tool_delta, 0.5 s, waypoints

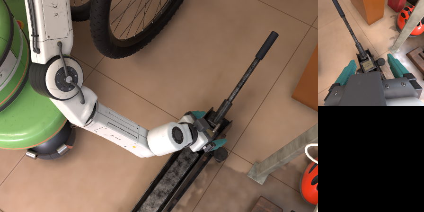R 77 1282 480, 55 74 39, 55 2 -83, 94. Camera 1527, -5 92 40, 100 6 0

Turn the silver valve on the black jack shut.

R507486517521491470500
